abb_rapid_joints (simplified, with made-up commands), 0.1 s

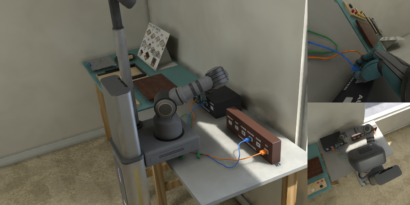R joints 24 66 64 104 -34 29 -61, 397 290 62, 8 5 -100, -22 98 3, 9, tips 15 31 104, 22 52 106, 6 53 107. Torso joints 574. Base. Camera -467 -1385 1080, 28 84 -46, 92 -38 -12
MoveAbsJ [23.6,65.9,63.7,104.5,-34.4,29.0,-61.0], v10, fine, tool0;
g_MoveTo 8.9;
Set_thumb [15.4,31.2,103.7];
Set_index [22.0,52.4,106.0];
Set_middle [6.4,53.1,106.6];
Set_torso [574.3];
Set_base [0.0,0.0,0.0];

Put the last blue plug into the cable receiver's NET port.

MoveAbsJ [23.9,66.7,63.6,102.3,-34.5,29.9,-62.0], v100, fine, tool0;
g_MoveTo 0.0;
Set_thumb [14.1,44.8,98.2];
Set_index [18.2,40.6,102.3];
Set_middle [5.1,40.6,101.7];
Set_base [0.2,0.0,0.0];
